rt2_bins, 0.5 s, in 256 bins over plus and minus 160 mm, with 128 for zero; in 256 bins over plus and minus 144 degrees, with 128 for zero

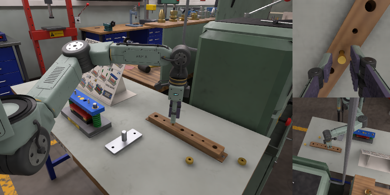R 729 -93 72, 0 0 -100, 87 49 0, 28. Base. Camera 198 -429 485, 65 60 -47, 68 -73 2

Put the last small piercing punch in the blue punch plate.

0 129 128 128 128 128 128 254 128 128 128
